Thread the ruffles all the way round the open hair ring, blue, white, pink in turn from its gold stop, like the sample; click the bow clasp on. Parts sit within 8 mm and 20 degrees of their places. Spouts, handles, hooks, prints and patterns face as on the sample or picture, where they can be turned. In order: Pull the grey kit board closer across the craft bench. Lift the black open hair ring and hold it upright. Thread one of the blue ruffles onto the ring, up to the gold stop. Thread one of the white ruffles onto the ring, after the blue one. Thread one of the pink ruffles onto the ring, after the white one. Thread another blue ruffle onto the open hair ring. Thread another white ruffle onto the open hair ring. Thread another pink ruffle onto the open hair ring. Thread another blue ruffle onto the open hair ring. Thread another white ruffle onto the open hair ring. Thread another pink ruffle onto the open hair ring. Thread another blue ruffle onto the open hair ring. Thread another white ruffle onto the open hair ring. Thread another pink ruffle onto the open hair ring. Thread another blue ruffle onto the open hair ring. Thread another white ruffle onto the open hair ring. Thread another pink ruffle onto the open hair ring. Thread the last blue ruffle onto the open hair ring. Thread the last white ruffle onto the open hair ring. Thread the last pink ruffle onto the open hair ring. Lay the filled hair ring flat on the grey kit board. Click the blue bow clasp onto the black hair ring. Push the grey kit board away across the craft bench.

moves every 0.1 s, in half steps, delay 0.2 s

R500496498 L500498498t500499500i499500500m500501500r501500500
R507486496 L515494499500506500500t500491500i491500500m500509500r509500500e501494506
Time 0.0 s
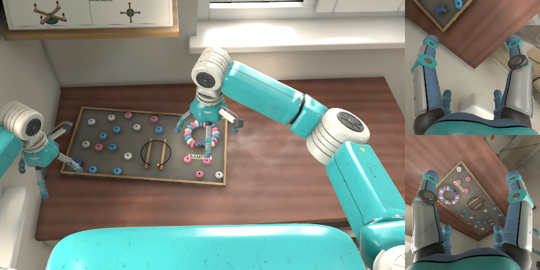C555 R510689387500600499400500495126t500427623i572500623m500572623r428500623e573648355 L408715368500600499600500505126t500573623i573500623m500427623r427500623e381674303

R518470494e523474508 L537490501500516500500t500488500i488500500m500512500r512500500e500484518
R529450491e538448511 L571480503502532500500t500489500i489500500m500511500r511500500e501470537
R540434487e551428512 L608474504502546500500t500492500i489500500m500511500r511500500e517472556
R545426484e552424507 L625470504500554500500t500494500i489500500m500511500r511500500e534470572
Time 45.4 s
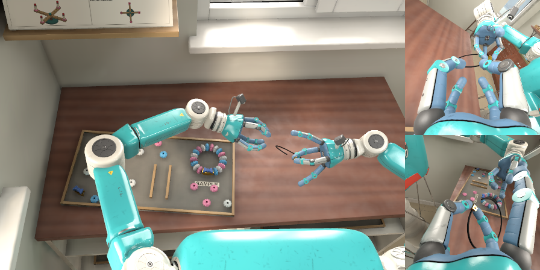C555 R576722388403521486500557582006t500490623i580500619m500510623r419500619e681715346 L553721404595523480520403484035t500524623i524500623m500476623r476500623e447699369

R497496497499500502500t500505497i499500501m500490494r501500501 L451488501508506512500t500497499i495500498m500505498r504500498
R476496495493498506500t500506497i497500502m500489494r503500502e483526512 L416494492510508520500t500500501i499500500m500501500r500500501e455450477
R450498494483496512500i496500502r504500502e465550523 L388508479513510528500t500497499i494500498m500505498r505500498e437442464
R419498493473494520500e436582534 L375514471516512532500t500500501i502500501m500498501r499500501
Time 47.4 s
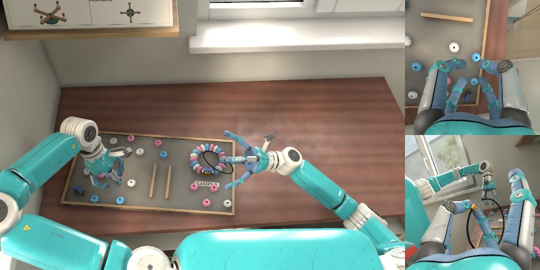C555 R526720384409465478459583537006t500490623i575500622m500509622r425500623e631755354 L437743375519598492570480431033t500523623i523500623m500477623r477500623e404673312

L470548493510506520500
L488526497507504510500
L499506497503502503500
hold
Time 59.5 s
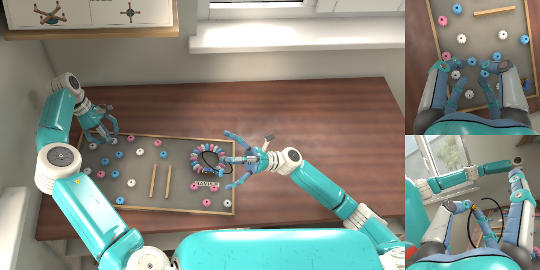C555 R526720384409465478459583537006t500491623i575500622m500510623r425500622e631755354 L429746417536592488550470419032t500523623i523500623m500477623r477500623e424684353

L446536517514490546500
L466526511512494532500
L483512503508496517500
L494500499502498505500
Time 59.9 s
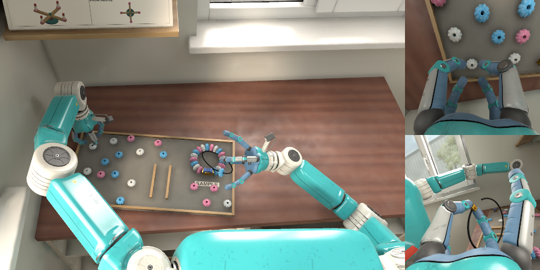C555 R526720384409465478459583537006t500491623i575500622m500510623r425500622e631755354 L416755421503600499561498421032t500523623i523500623m500477623r477500623e422682351

hold
L503498499
hold
hold
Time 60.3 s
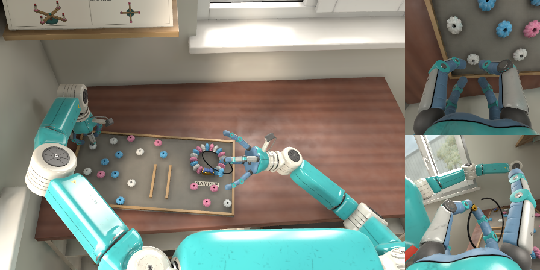C555 R526720384409465478459583537006t500491623i575500622m500510623r425500622e631755354 L415755421500600500562500422032t500523623i523500623m500477623r477500623e422682351

hold
L499498497
hold
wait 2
L503510497
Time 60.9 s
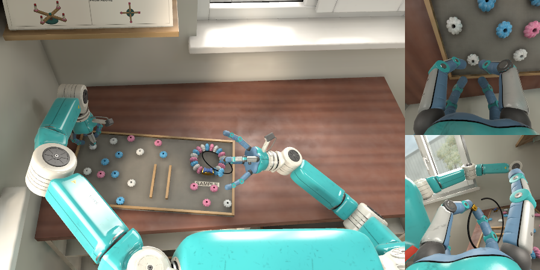C555 R526720384409465478459583537006t500491623i575500622m500510623r425500622e631755354 L415755421500600500562500422032t500523623i523500623m500477623r477500623e422682351

L506524496
L506532496
L503534497
L502532496
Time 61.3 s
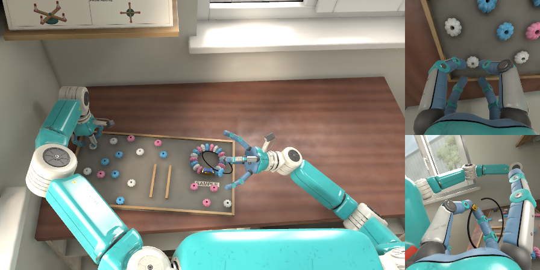C555 R526720384409465478459583537006t500491623i575500622m500510623r425500622e631755354 L416758421500600500562500422032t500523623i523500623m500477623r477500623e422683351

L501524498
L501512498
hold
hold
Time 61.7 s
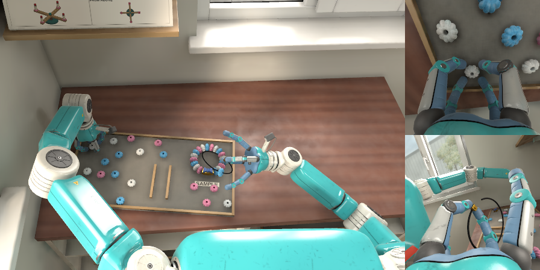C555 R526720384409465478459583537006t500491623i575500622m500510623r425500622e631755354 L416765420500600500562500422032t500523623i523500623m500477623r477500623e423687352

hold
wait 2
L498496499
hold
hold
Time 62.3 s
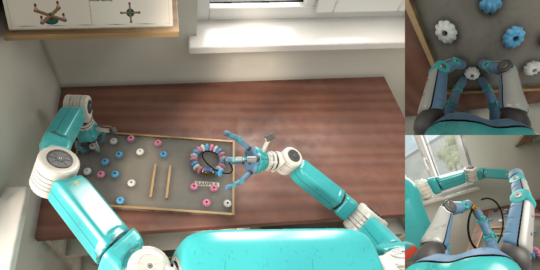C555 R526720384409465478459583537006t500491623i575500622m500510623r425500622e631755354 L416766420500600500562500422032t500523623i523500623m500477623r477500623e423687352

hold
L501498498
L501500498
L501502498
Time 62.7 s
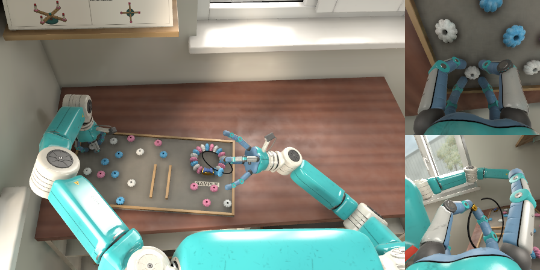C555 R526720384409465478459583537006t500491623i575500622m500510623r425500622e631755354 L416766420500600500562500422032t500523623i523500623m500477623r477500623e423687352

L501496498
Lm500499500
hold
hold
hold
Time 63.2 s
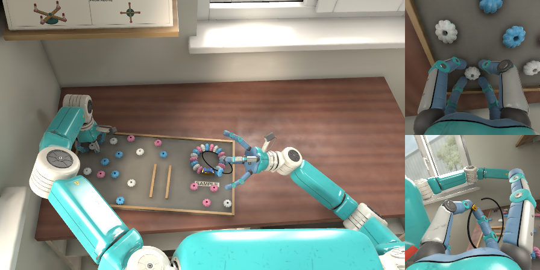C555 R526720384409465478459583537006t500491623i575500622m500510623r425500622e631755354 L416766420500600500562500422032t500523623i523500623m500477623r477500623e423687352

hold
L499498497499502502500t500498500i497500500m500503500r503500500
L499500497499504502500t500496500i495500500m500505500r504500500
Li495500500m500505500r505500500
Lt500496501i494500500m500505500r505500500
L497500497500500500500t500496501m500504500r505500500
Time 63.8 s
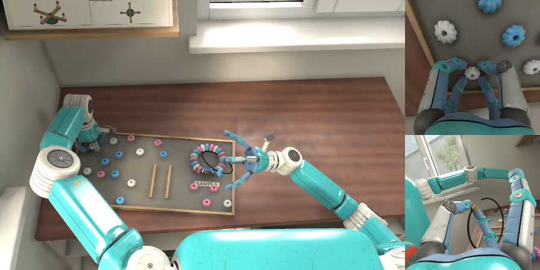C555 R526720384409465478459583537006t500491623i575500622m500510623r425500622e631755354 L416766421500600500561500420026t500520623i521500624m500480623r480500623e423687352

L497498497t500497499i493500497m500506498r505500498
L499478497t500496497i491500496m500509496r507500497
L507454494499500497500t500496497
L537430486495504482500i494500498m500507497
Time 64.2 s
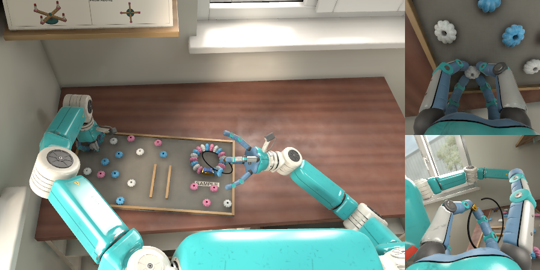C555 R526720384409465478459583537006t500491623i575500622m500510623r425500622e631755354 L416765420500600500560500420021t500517623i517500623m500483623r483500623e423687352

L570420477489508466500
L592422472487510457500
L605430469486510454500r506500497
L608436466485510451500
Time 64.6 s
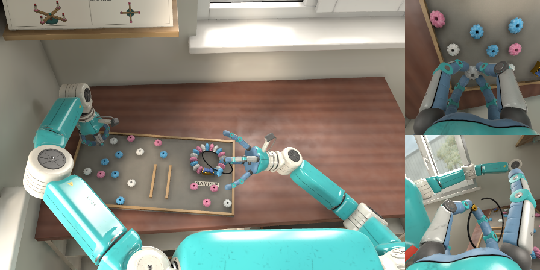C555 R526720384409465478459583537006t500491623i575500622m500510623r425500622e631755354 L430749416521598493555483418020t500517622i517500623m500483623r483500623e421681349

L608438466483512450500e504492502
L608438466483512450500e505496504
L609438469485510451500
L609440469485510451500
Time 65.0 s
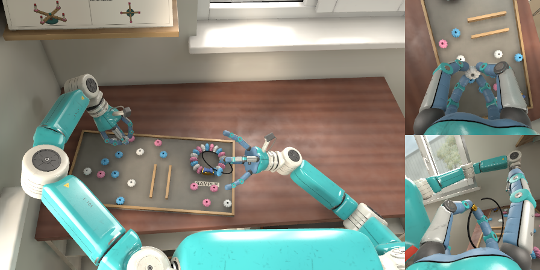C555 R526720384409465478459583537006t500491623i575500622m500510623r425500622e631755354 L454735409552583480537456418020t500517622i517500623m500483623r483500622e421679349

L607440468485510451500
L610440467485510451500
L610440467485510451500e509512513
L610440467485510451500
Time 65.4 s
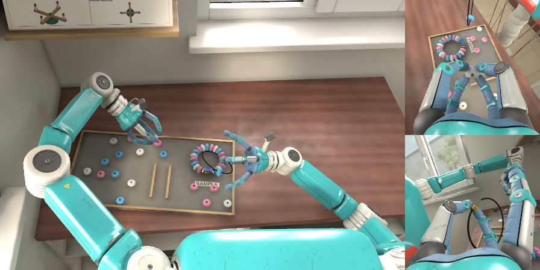C555 R526720384409465478459583537006t500491623i575500622m500510623r425500622e631755354 L475724403574560468515440421020t500517622i517500623m500483623r483500622e421681349

L611444465485512451500
L613460460485512451500m499507497
L612476453485510451500m499507497e520548524
L596498454486508458500m499507497e519552520
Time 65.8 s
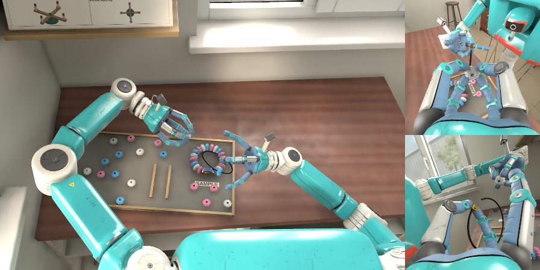C555 R526720384409465478459583537006t500491623i575500622m500510623r425500622e631755354 L503710395587522455481431430020t500517622i517500623m500483623r483500622e424688354

L574516459489506466500m499507497e518554517
L545530474493504481500m499507497
L520534490m499507497
L506520496m499507497
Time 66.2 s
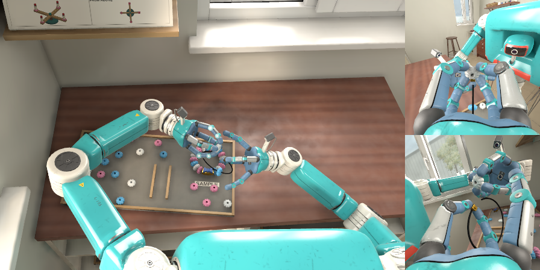C555 R526721384409465478459583537006t500491623i575500622m500510623r425500622e631755354 L519712387587496450461433437020t500517622i517500623m500483623r483500622e428699358

Lm499507497
Lm498507497
Lm498508497
L499498497m498508497
L499504497502500501500m498507497
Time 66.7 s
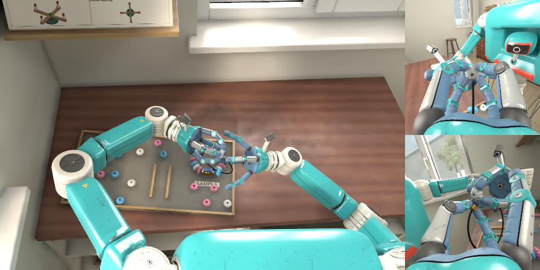C555 R526720384409465478459583537006t500491623i575500622m500510623r425500622e631755354 L520715386587496450461433437020t500517622i517500623m500483623r483500622e429700358

L499510497503500503500m498507497
L498510499503500503500m498507497
L498508499503500503500m498507496
L498504499m498508496
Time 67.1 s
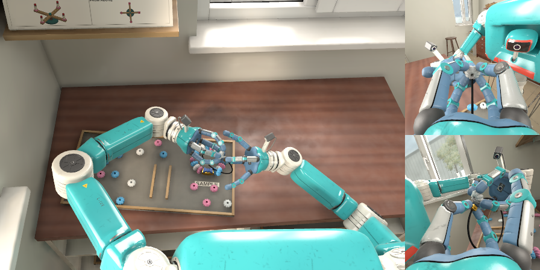C555 R526720384409465478459583537006t500491623i575500622m500510623r425500622e631755354 L520717386587498450462433436020t500517622i517500623m500484623r483500622e429701358

L497500501i495501498m498507497
L495498502i495501498m498507497
L493498501498500499500i495501498m498507497
L492498503497500497500i495501498m498507497
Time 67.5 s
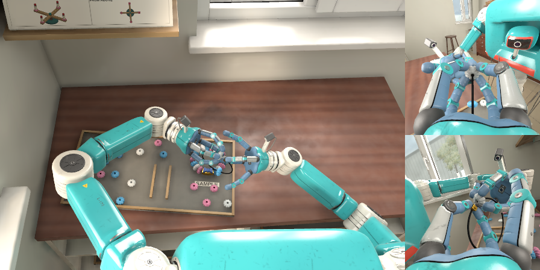C555 R526720384409465478459583537006t500491623i575500622m500510623r425500622e631755354 L519718387587500450463433436020t500517622i517500623m500484623r483500622e429701358

L489498504497500492500i495501498m498507497
L489500506493500486500i495501498m498507497
L489502506490502480500i495501498m498507497
L489504506487502476500i495501498m498507497
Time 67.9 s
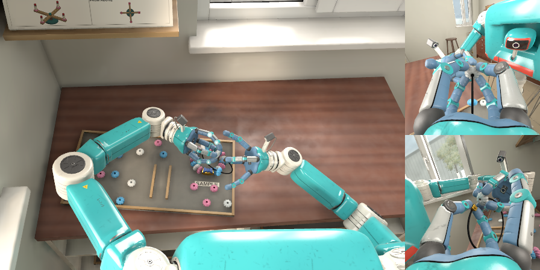C555 R526720384409465478459583537006t500491623i575500622m500510623r425500622e631755354 L517718388587493450459433438020t500517622i517500623m500484623r483500622e429704358

L489504504487502476500i495501498m498507497
L492504503489500482500i495501498m498507497r507501497
L495502502492500488500i495501498m498507497r507501497
L496500500495500491500i495501498m498507497r507501497
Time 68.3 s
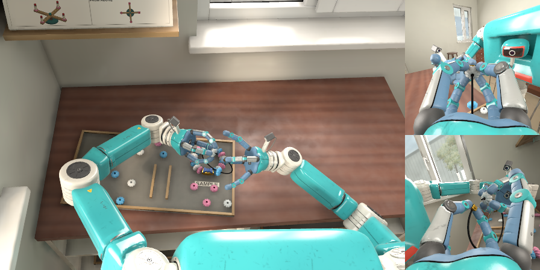C555 R526720384409465478459583537006t500491623i575500622m500510623r425500622e631755354 L514719390583474451448435444020t500517622i517500623m500484623r483500622e431712358

L498498499499500497500i495501498m498507497r507501497
Li495501498m498507497r507501497
Li495501498m498507497r507501497
Li495501498m498507497r507501497
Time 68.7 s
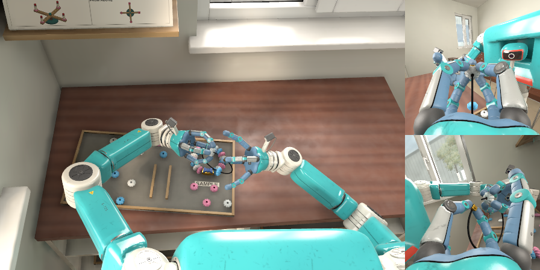C555 R526720384409465478459583537006t500491623i575500622m500510623r425500622e631755354 L514720390583471452446436446020t500517622i517500623m500484623r484500622e432714358

Li495501498m498507497r507501497
Lt500498500i498500499m499504499r503500499
Lt500499500i499500500m500501500r501500500
Lt500501500i501500500m500499500r498500500
Lt500503500i503500500m500497500r497500500
L492500503t500504500i504500500m500496500r496500500e503494503
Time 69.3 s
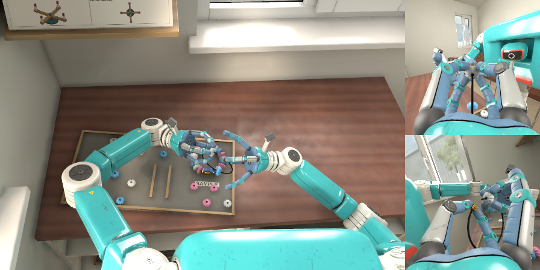C555 R526720384409465478459583537006t500491623i575500622m500510623r425500622e631755354 L514720390583471452446436446022t500518623i518500624m500482623r482500623e432714358

L477504511r497500500
L456504524504500506500t500502500i503500500m500497500r497500500
L432506537509500515500m500498500
L409508535517498530500t500501500m500498500
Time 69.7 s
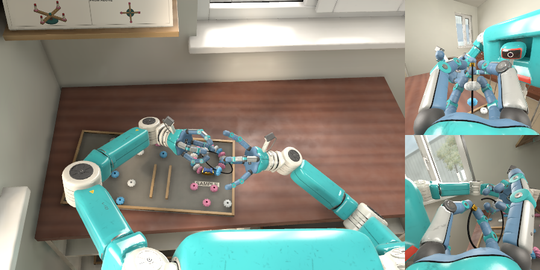C555 R526720384409465478459583537006t500491623i575500622m500510623r425500622e631755354 L509721393583473451447436445030t500522623i522500624m500479623r479500623e432712358

L390516519524496549500t500501500e466440484
L377522503530494560500e454422472
L375526493531494565500
L375528489531494567500r499500501
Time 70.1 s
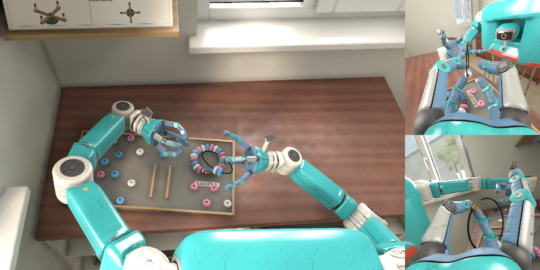C555 R526720384409465478459583537006t500491623i575500622m500510623r425500622e631755354 L486726398587509452470432433032t500523623i523500623m500477623r478500623e425701355

L376530487531494567500
L379528486531496567500
L379528486531496567500e467442443
L382532487532494570500
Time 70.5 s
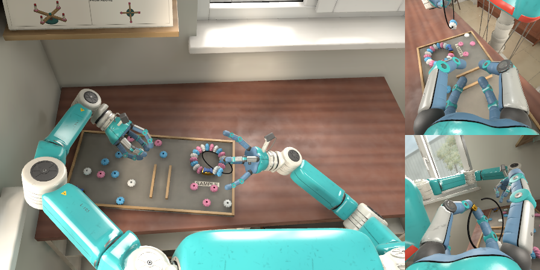C555 R526720384409465478459583537006t500491623i575500622m500510623r425500622e631754354 L462733396575554462502441419033t500523623i523500623m500477623r477500623e418690347

L389536488532494570500
L406548489531494567500
L431562492531494567500
L458560496528496559500
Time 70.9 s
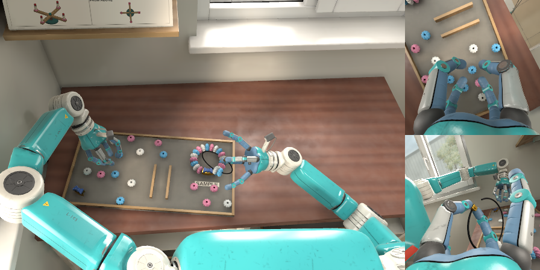C555 R526720384409465478459583537006t500491623i575500622m500510623r425500622e631755354 L434744394533593484531473409033t500523623i523500623m500477623r477500624e410679332

L479548497520496542500
L492530498512498526500
L498512499506500511500
hold
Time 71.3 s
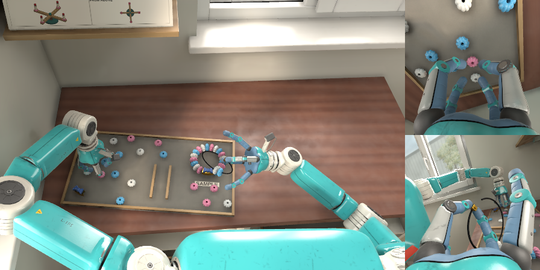C555 R526720384409465478459583537006t500491623i575500622m500510623r425500622e631755354 L428754393502600499538498408033t500523623i523500623m500477623r477500624e408678328

hold
L499510497
L499522497
L501532498
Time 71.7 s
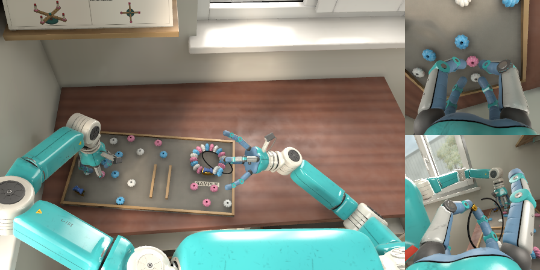C555 R526720384409465478459583537006t500491623i575500622m500510623r425500622e631755354 L427756394499600500538500408033t500523623i523500623m500477623r477500624e408678328

L501534498
L499530497
L499524497t500496501i495500500m500505500r505500500
L500514500t500496501i494500500r506500500
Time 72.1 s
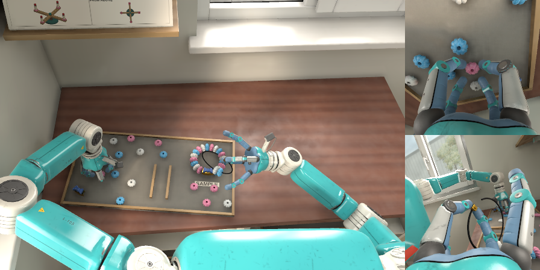C555 R526720384409465478459583537006t500491623i575500622m500510623r425500622e631755354 L427764393500600500538500408033t500523623i523500623m500477623r477500624e408682329

Lt500495500i494500500m500506500r506500500
L500502500t500496499i496500499m500503499r504500499
Lt500492497i492500496m500508497r508500496
L500502500r508500496
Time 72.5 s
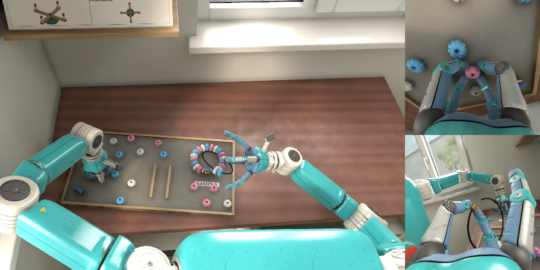C555 R526720384409465478459583537006t500491623i575500622m500510623r425500622e631755354 L427765393500600500538500407025t500520624i518500624m500482623r481500624e408682330

L500498500i492500496m500507497r508500496e503494503
L497478501497500492500i493500497m500505498
L502452501493502481500
L527422499486502467500
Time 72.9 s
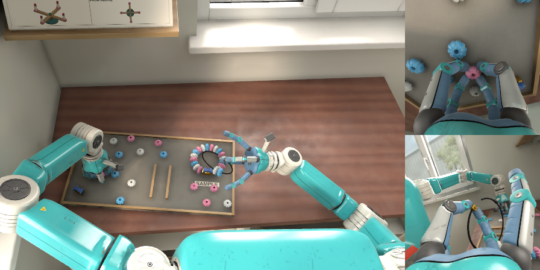C555 R526720384409465478459583537006t500491623i575500622m500510623r425500622e631755354 L428765393500600499538499407020t500518623i516500623m500484622r483500623e408682330

L557406500481504456500
L587410503476506451500
L604424504476506451500
L611430503478504452500e521504541
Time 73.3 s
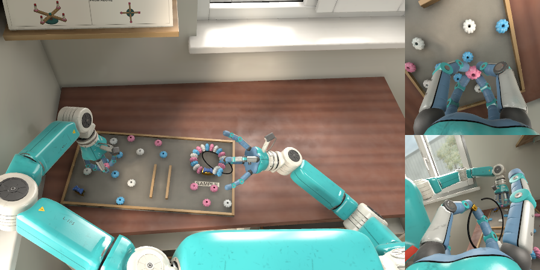C555 R526720384409465478459583537006t500491623i575500622m500510623r425500622e631755354 L439747394531594485532475408020t500518623i516500623m500484622r483500623e410679332

L612430501478504452500e522506539
L612430501478504452500e525508542
L611434503478504452500e526512543
L613434504479504451500
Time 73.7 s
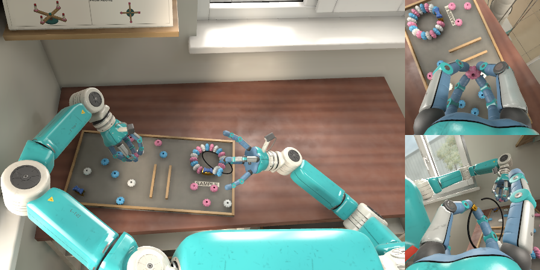C555 R526720384409465478459583537006t500491623i575500622m500510623r425500622e631755354 L464732394560574470516452414020t500518623i516500623m500484622r483500623e415681341

L612434501479504451500
L613434499478504452500
L615436498478504452500e533528544
L619450487477504450500e532534537
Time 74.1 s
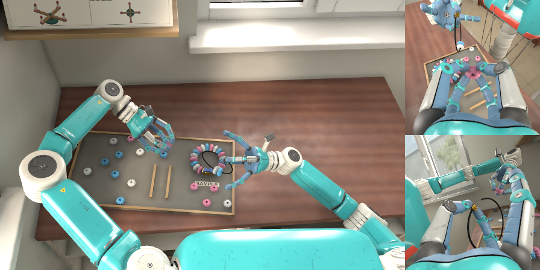C555 R526720384409465478459583537006t500491623i575500622m500510623r425500622e631755354 L486719395578547459496438421020t500518623i516500623m500484622r483500623e419684348

L616468472479504451500
L600494460480504458500
L576516460485504466500
L545530474491502481500m500506497r507500498
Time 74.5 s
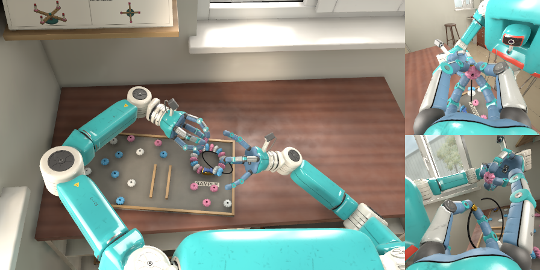C555 R526720384409465478459583537006t500491623i575500622m500510623r425500622e631754354 L513709390587505451467432434020t500518623i516500623m500484623r483500622e427695357

L521534488
L507520494e505508504
L502506496
hold
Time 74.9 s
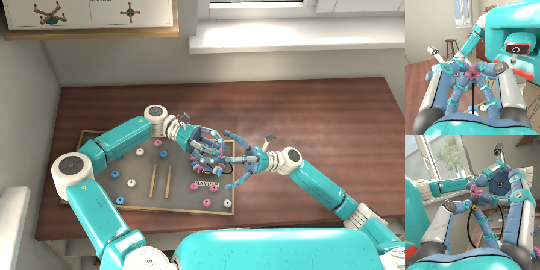C555 R526720384409465478459583537006t500491623i575500622m500510623r425500622e631755354 L520715386587496450461433437020t500518623i516500623m500484622r483500623e429703358

hold
L501504498501500503500
L503510499503500503500
L502512501505498504500
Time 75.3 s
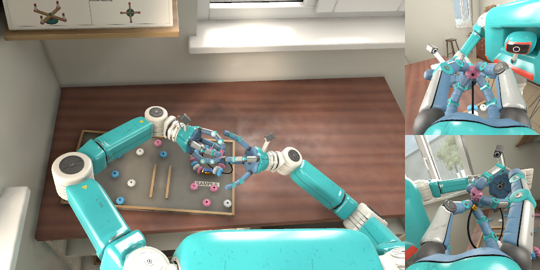C555 R526720384409465478459583537006t500491623i575500622m500510623r425500622e631755354 L520716386587497450461433437020t500518623i517500623m500484622r483500623e429702358

L500510500
L498504499501500503500
L496500500
L495498502
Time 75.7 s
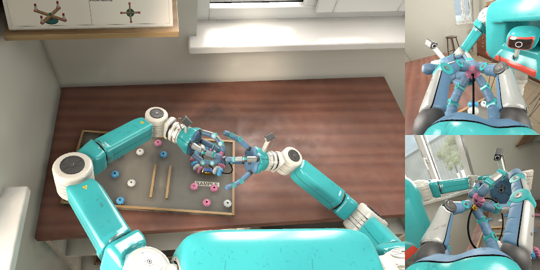C555 R526720384409465478459583537006t500491623i575500622m500510623r425500622e631755354 L520718387587499451463433436020t500518623i517500623m500484622r483500623e429703358

L493498501499500497500
L492498503498500495500
L489500504497500492500
L489500504493502486500i494499498r507499497
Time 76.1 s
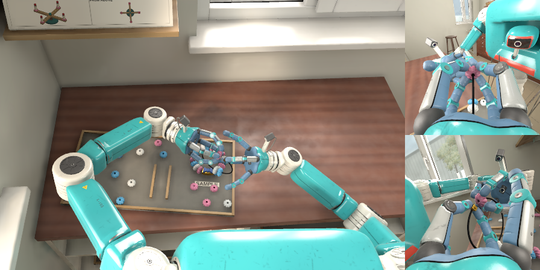C555 R526720384409465478459583537006t500491623i575500622m500510623r425500622e631755354 L518719388587498451462433436020t500518623i517500623m500484622r483500623e429703358

L489500506489502482500
L489504506486502478500i493499497r507499497
L489504506487502476500
L491504505490500480500
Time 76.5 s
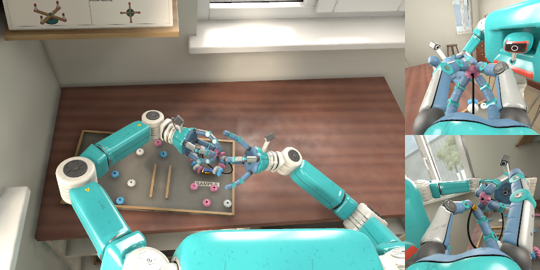C555 R526720384409465478459583537006t500491623i575500622m500510623r425500622e631755354 L516719389585483450453434442020t500517623i517500623m500484622r484500623e430710358

L495502502493500486500e508518502
L496498498496500494500
L499498497i492499497m501506497r506499497
hold
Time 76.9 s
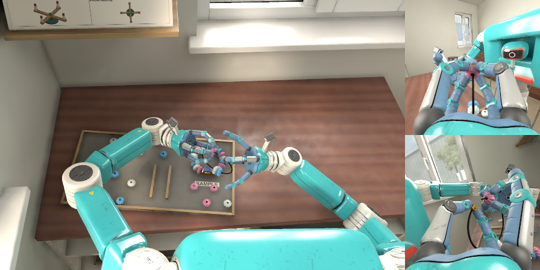C555 R526720384409465478459583537006t500491623i575500622m500510623r425500622e631755354 L514720390583471452446436445020t500517623i517500623m500484622r484500623e432714358

Li493499497m501506498r506499498
Li492499497m501506498r505499498
Li492499497m501506498r505499498
Lt500498499i496499499m501503499r503499499
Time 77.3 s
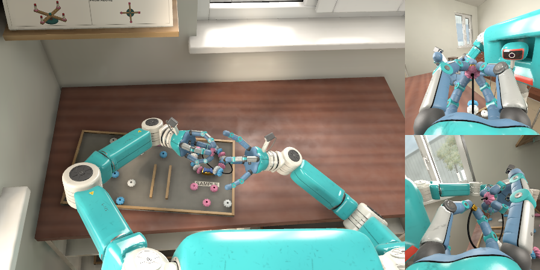C555 R526720384409465478459583537006t500491623i575500622m500510623r425500622e631755354 L514720390583471452446436446020t500517623i517500623m500484623r484500623e432714358

L500498500t500501500i501500500m500500499r501500500
Lt500502500i501500500m500499500r499500500
Lt500503500i503500500m500497500r497500500
L490498502t500504500i503500500m500496500r496500500
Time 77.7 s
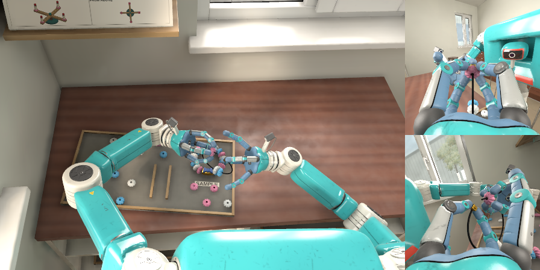C555 R526720384409465478459583537006t500491623i575500622m500510623r425500622e631755354 L514720390583471452446436446022t500519623i519500624m500483623r483500623e432714358

L478502510i504500500r496500500
L456506524502500505500m500497500r496500500
L432506537509500515500
L409506539517498530500m500498501e489456504
